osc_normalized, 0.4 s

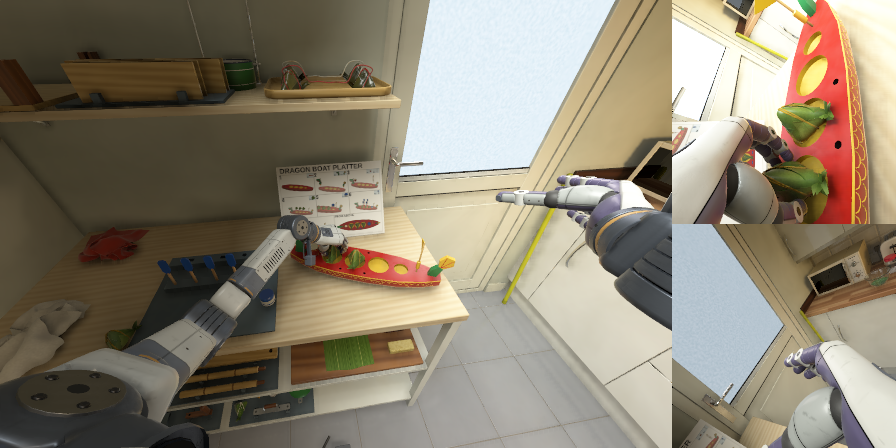R 540 -111 488, 71 62 -34, 67 -75 1, 96, tips 15 -12 123, 21 106 124, 4 106 125, -13 107 122, -28 104 102. L 689 292 70, 33 11 -94, -64 76 -13, 38, tips 15 -19 125, 24 -74 126, 6 -70 126, -10 -43 56, -22 -42 51. Base. Head 24 38. Camera 129 35 672, 72 32 -62, 40 -91 0

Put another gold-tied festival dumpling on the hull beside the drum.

[0.000, 0.000, 0.000, 0.000, 0.000, 0.000, -1.00, 0.000, 0.000, 0.000, 0.000, 0.000, 0.000, 0.000, 0.000, 0.000, 0.000, 0.000, 0.000, 0.000, 0.000, 0.000, -0.004, -0.002, -0.050, 0.000, 0.000, 0.000, 0.51, 0.000, 0.000, 0.000, 0.000, 0.000, 0.000, 0.000, 0.000, 0.000, 0.000, 0.000, 0.000, 0.000, 0.000, 0.000, 0.000, 0.000, 0.000, 0.000, 0.000]
